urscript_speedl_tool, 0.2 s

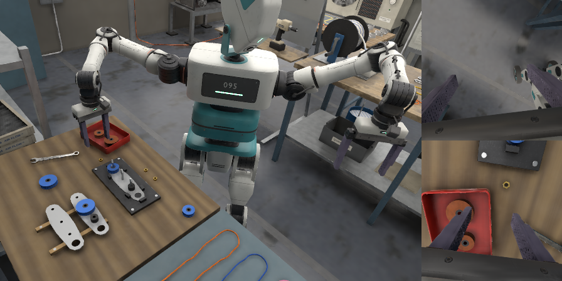R -375 784 969, 0 100 0, -72 0 -70, 73. L 517 604 703, 0 100 0, -99 0 11, 128. Base. Camera 845, 6 61 79, 100 -9 0

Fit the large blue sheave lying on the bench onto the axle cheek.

speedl(in_tool([0.054, 0.212, 0.013, 0.00, 0.00, 0.00]), a=5) # right
rq_move(109) # right
speedl(in_tool([0.000, 0.000, 0.000, 0.00, 0.00, 0.00]), a=5) # left
rq_move(0) # left
set_base([0.000, 0.000, 0.00])
